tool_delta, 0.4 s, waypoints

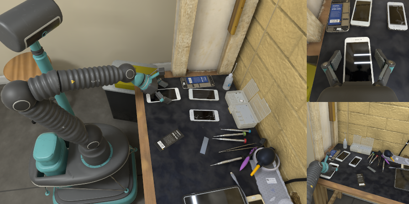R 69 777 681, 76 64 9, 12 0 -99, 90. Camera 790, 0 78 63, 100 0 0

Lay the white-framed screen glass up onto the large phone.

R500500500500499500477
